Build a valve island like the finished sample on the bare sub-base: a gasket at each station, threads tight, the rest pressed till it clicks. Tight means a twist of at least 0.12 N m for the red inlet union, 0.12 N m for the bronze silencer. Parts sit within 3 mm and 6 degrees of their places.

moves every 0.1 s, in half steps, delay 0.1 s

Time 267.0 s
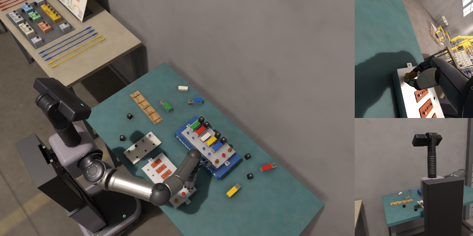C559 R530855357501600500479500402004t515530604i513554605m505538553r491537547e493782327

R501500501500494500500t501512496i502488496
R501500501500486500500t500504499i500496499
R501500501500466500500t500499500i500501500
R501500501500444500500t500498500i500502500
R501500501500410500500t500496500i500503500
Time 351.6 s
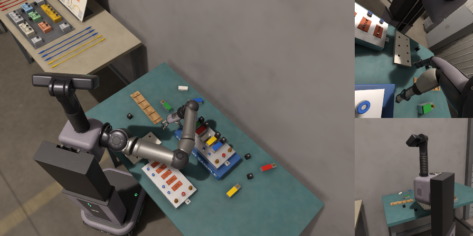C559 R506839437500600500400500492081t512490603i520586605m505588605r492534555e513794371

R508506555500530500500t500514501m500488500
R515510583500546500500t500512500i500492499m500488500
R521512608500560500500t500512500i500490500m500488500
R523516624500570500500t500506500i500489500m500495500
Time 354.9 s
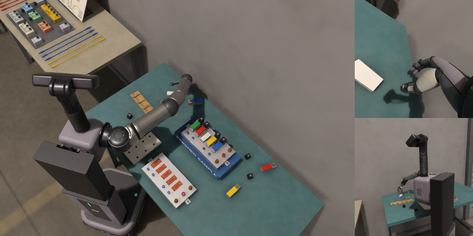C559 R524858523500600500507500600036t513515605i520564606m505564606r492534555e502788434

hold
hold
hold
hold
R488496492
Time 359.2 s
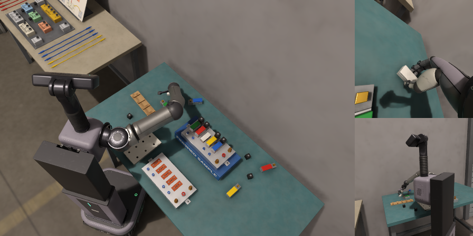C559 R506863512500600500504500600020t513523604i519556605m504555605r492534551e507780426

R499392499t503533485r500500498
R496362499
R496342499i499482493r500501498
R494338497e505450460
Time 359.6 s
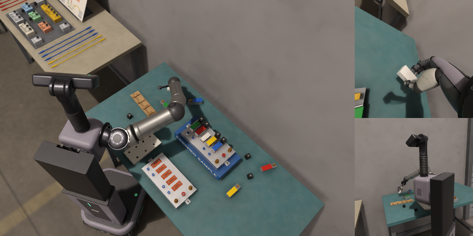C559 R506848512500600500504500600020t513523604i519556605m504555605r492534549e508776421

R497352497
R497378497
R499414499i497483494r500501499
hold
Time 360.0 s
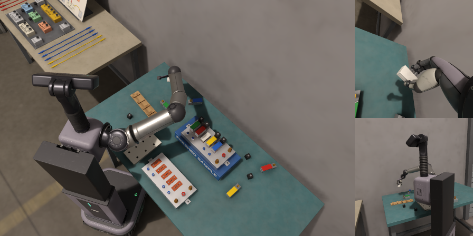C559 R506825512500600500504500600020t512523604i520555605m504555605r492535548e508768416

R497476500
hold
hold
hold
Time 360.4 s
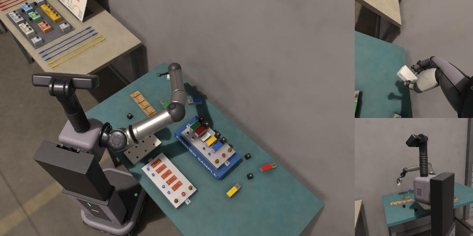C559 R506822512500600500504500600020t512523604i520555605m504555605r492536547e508767415

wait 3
B498497501
B494492502
B489485502
B484479503
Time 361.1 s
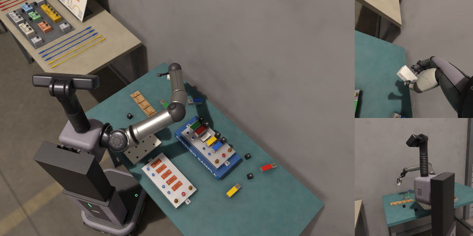C559 R507823510500600500503500600020t512523604i520555605m504555605r492536547e510767413

B480473504
B476467505
B472461506
B468457507
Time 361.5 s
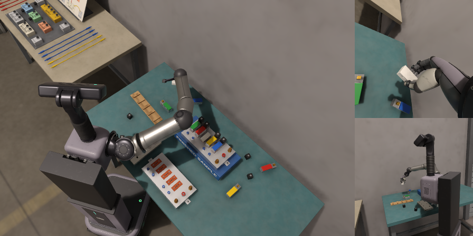C559 R515822499500600500502500600020t512523604i520555605m504555605r492536547e520767402

B465453507
B462449508
B460445508
B458442509
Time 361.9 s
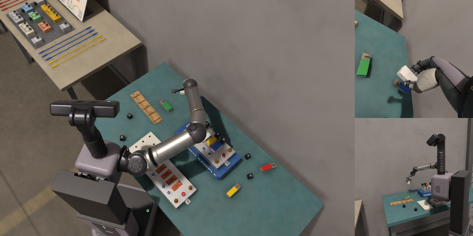C559 R529822481500600500500500600020t512523604i520555605m504555605r492536547e535767384

B457440509
B455439510
B455439510
B455438509
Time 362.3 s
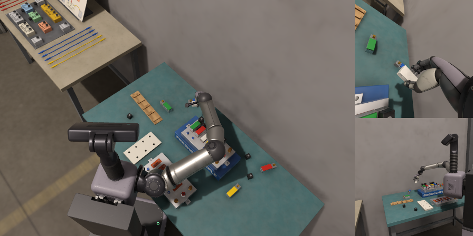C559 R543823463500600500497500600020t512523604i520555605m504555605r492536547e549767369

B455439509
B456440509
Rt503533485i498482493m501484493 B458442509
R496498499 B460444509
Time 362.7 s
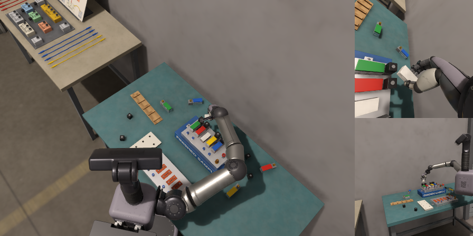C559 R562822439500600500494500600020t512523604i520555605m504555605r492536547e573767344

B461448508
B464452507
B468456507
B471460506
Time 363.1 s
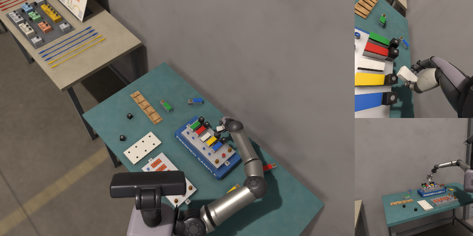C559 R576822423500600500492500600020t510523604i521554605m507556605r492536547e589767327

B475466505
Rt507533485 B479472504
B484478504
B488483503
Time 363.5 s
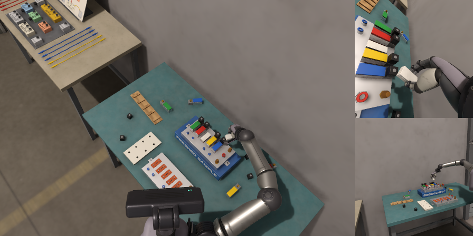C559 R585822413500600500491500600020t511523604i521554605m507556605r492536547e599767318

B492490502
hold
hold
hold
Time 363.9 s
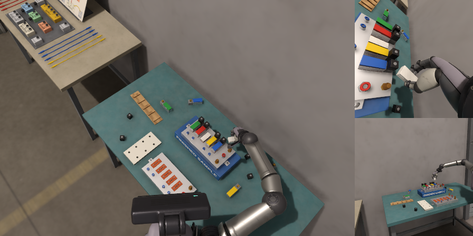C559 R587822411500600500491500600020t512523604i521554605m507556605r492536547e601767316

hold
Rt507534484
hold
hold
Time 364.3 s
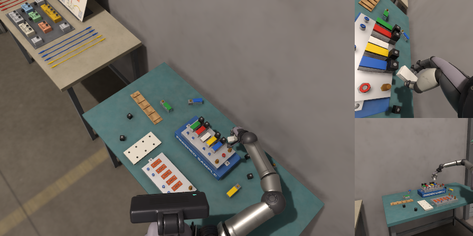C559 R586822411500600500491500600020t513523604i521555605m507556605r492536547e601767316

hold
R479502491500496500500
R457506481500492500500
R420512465500484500500
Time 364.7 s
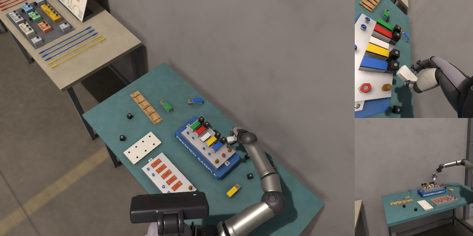C559 R585823411500600500490500599020t513523604i521555605m507555605r492536547e601767316

R386518452500476500500
R359526440500470500500e497486494
R343532433500468500500e493488504
R337538430500466500500
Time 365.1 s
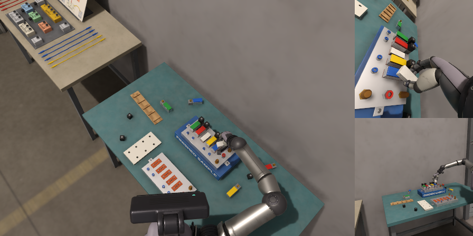C559 R569826405500600500478500598020t513523604i521555605m507555605r492536547e601765314

R336542429500466500500
R336544429500466500500
R334546427499466501500e460488550
R334548427499464501500e453494560
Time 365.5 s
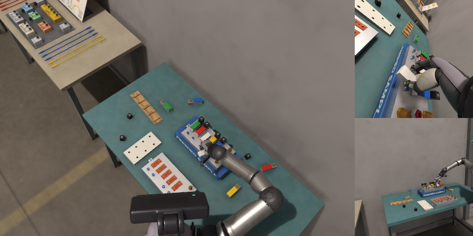C559 R545832395501600500462500592020t513523604i521555605m507555605r492536547e598762318

R334548427499464501500e446504568
R336550429499466501500t506534484
R339552432501466501500
R351558435501470501500
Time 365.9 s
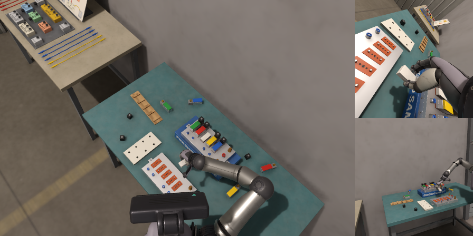C559 R520840384501600500446501584020t514523604i521555605m507555605r492536547e590761328

R373562445501472501500
R407560458
R443554473499488501500
R471536487
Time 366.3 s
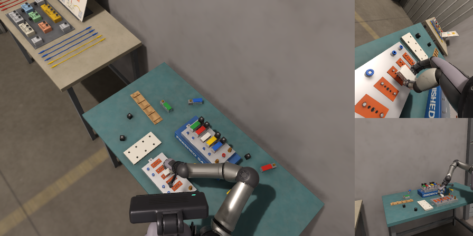C559 R501850376501600500435500576020t516522604i521555605m507555605r492536547e579768341

R487520493
hold
hold
hold
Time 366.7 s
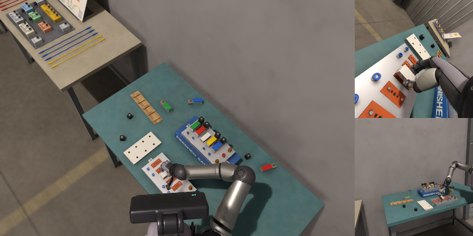C559 R499853375500600500434500575020t516522604i521555605m507555605r492536547e578770342

hold
R500500500501498499500
R501502501501496499500
R503504503503494497500
R501504501503492497500
R501508501
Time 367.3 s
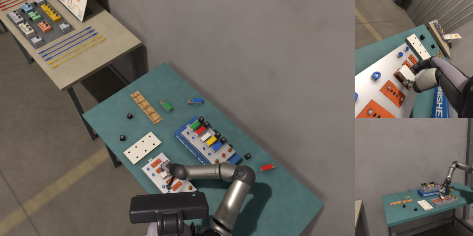C559 R500853376501600500432500574020t516522604i521555605m507555605r492536547e578770342

R500510500
R499512499t502534484
R499514499
R499514499
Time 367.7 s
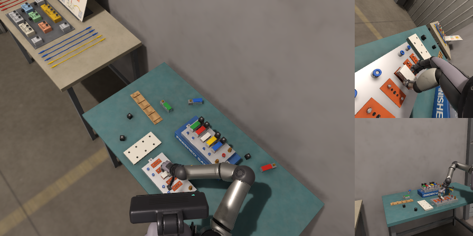C559 R500855376502600501431500572020t515522604i521555605m507555605r492536547e577771342

R499516499
R499516499
R499516499
hold
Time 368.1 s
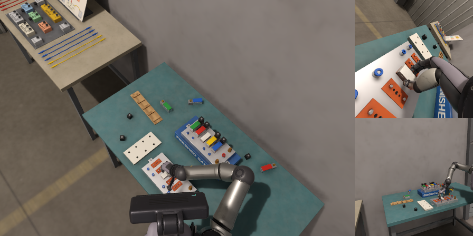C559 R500857376501600502431500572020t515522604i521555605m507555605r492536547e577773343

R500512500
R500504500
R500496500
R500494500
hold
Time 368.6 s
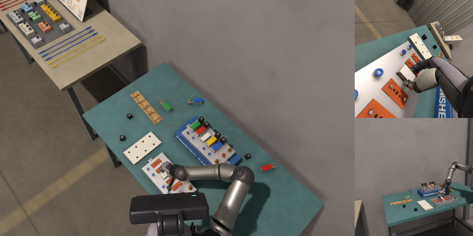C559 R500856376501600501431500572020t515522604i521555605m507555605r492536547e577773343

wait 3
Rt501518494i498491497m498492497
Rt499500500i500499500m500499500
Rt500498500i500501500m500501500
Rt500497500i500502500m501502500
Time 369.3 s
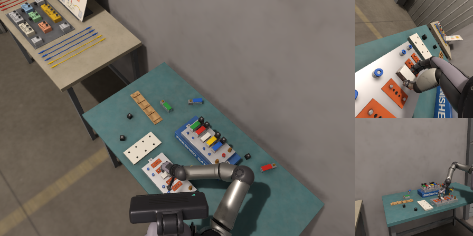C559 R500856376502600501431500572024t515520605i521556606m507556606r492536547e577772343

Rt500497500i500504500m500504500
Rt499493500i500508500m500508500r500499502
Rt499495500m499507500r500499504
Rt498497500i499504500m499504500r500499504
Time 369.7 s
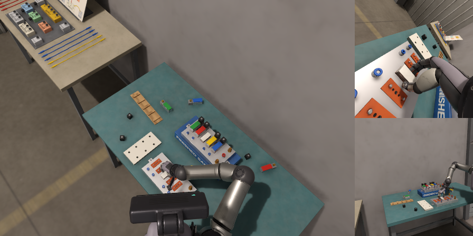C559 R500856376502600501431500572033t514516605i521562606m507561606r492535548e577772343

Rr500499505
Rr500499504
R499490499r500499504
R499474499r500500502
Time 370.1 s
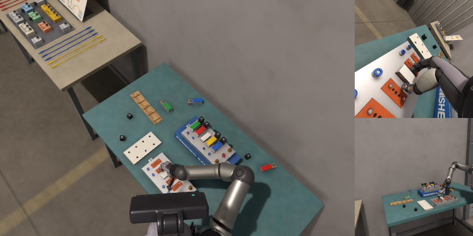C559 R500856376502600501431500572037t513514605i520564605m506564606r492534554e577772343

R517454494
R546440489
R587442478500502500500
R625456470
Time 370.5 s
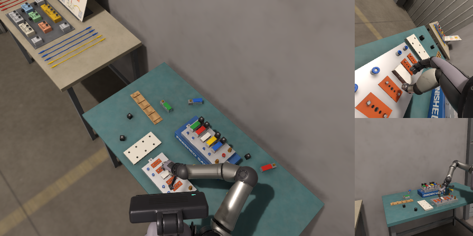C559 R503850375502600501431500572037t513514605i520564605m506564606r492534555e579768340

R652474463499504501500
R666486459
R670492458499504501500
R672496456e584498342
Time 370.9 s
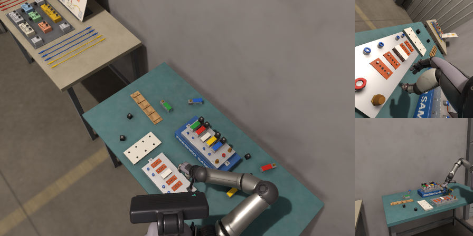C559 R529845369501600501432500573037t513514605i520564605m506564606r492534555e598762318

R666496459500504500500e574520341
R655498463e569554341
R639498464499502501500e555572350
R612502469e530546388
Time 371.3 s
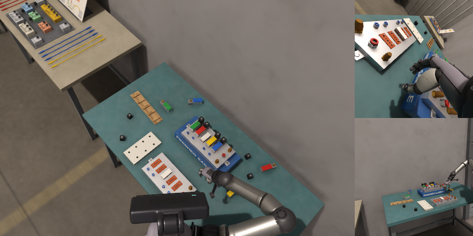C559 R554845364501600502434500575037t513514605i520564605m506564606r492534555e609767293

R588502471497498503500e493468444
R574502477e464406491
R576498484499502499500e448380514
R585500487e448396520
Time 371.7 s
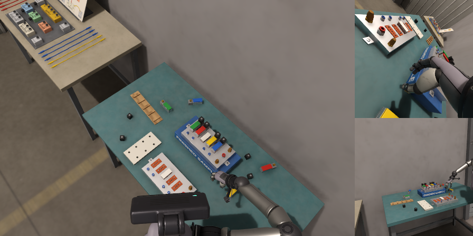C559 R567845359499600500433499574037t513514605i520564605m506564606r492534555e606759287

R604508483e458426515
R617518479501504499500e475458509
R604530481e492490509
R575538486
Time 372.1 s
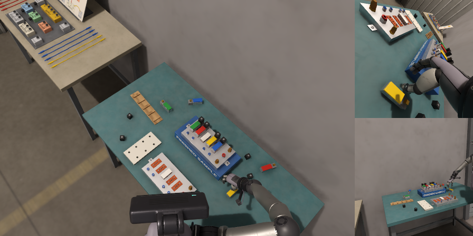C559 R583847356500600500434500575037t513514605i520564605m506564606r492534555e602751289

R541532492
hold
hold
hold
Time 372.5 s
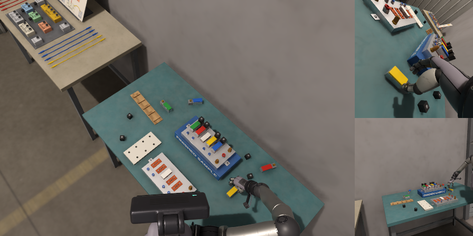C559 R588852355500600500434499576037t513514605i520564605m506564606r492534555e603753289

R499500499
hold
R497502500
R497510500499502499500
R496520502499504499500
R499532501
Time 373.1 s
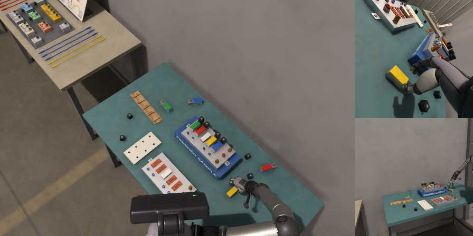C559 R588852355500600500435500576037t513514605i520564605m506564606r492534555e603754290

R499538501
R499538501
R497530500
R497520500
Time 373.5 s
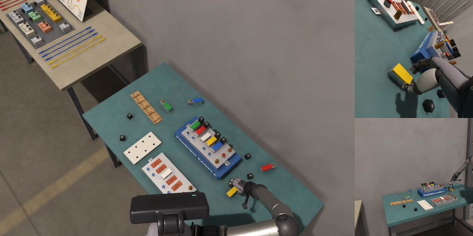C559 R588858355500600500436500577037t513514605i520564605m506564606r492534555e605758292

hold
hold
hold
hold
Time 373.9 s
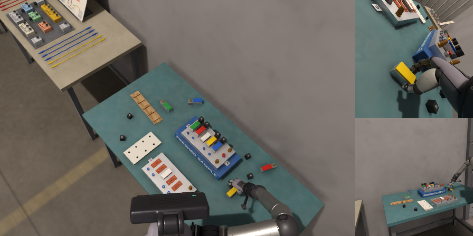C559 R588860355500600500436500577037t513514605i520564605m506564606r492534555e606759292

Rt500505500i500495500m499495500
Rm499494500
Rt500505500i500495500m499494500
Rt500505500i500494500m500494500
Rt500505500i500494500m500494500
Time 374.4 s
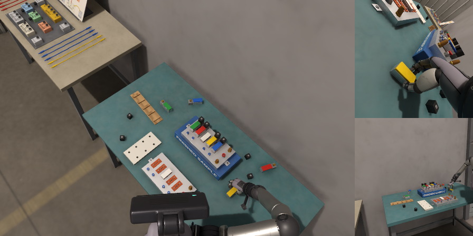C559 R588860355500600500436500577027t513519605i520559605m505558606r492534555e606759292

Rt500505500i500494500m500499499
Rt500506498i500497499m500496498
Rt501520494i499491497m500490496r500500498
Rt503531487i498485494m499484493
Rt504534485i498483494m499483492r500500497
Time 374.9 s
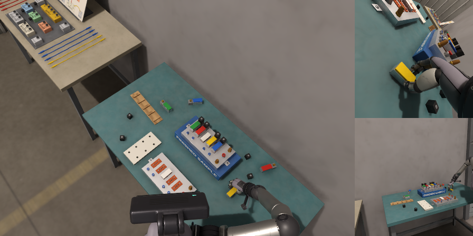C559 R588860355500600500436500577021t513522604i520555605m505555605r492534554e606759292

R499496499i498483494m499482492
R499486499r500500498
R497472500r500500498
R487446502r500500498
R470424505
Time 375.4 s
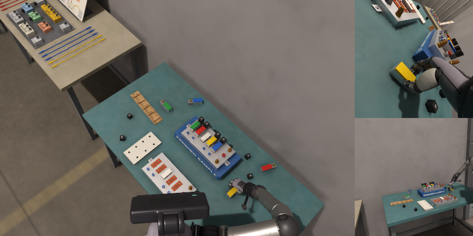C559 R588859355500600500436500577020t513522604i521555605m505555605r492534551e605758291

R430414513r500500498
R389420521
R353438526500498500500
R332454528t504534484i497483493r500501498
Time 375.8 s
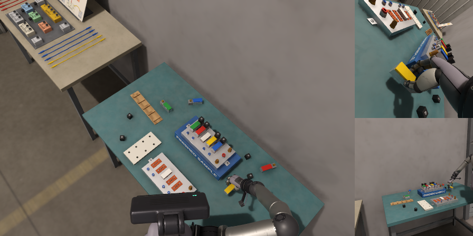C559 R581847357500600500436500577020t513522604i521555605m505555605r492534549e600749291

R324470528
R321480528
R318488528501498501500
R317492530r499501499
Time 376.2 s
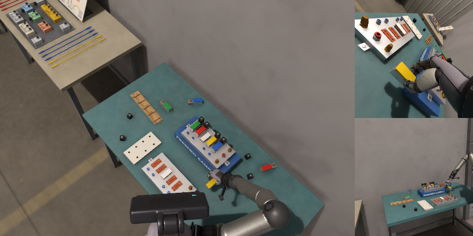C559 R556842362501600500435501576020t513522604i521555605m505555605r492535547e591741302

R317498530
R320504530500498503500e402500611
R331516526500498503500e403516607
R352528522
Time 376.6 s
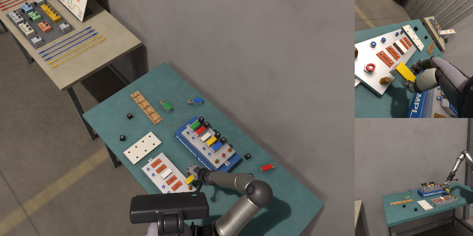C559 R529841367501600500435501576020t513522604i521555605m505555605r491536546e578738318

R391538515
R432540510
R466530506
R486518503
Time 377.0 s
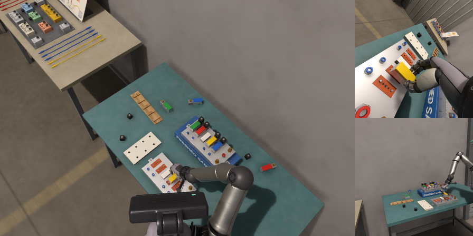C559 R510847370501600499434501575020t513522604i521555605m505555605r491536546e566744333

hold
hold
hold
hold
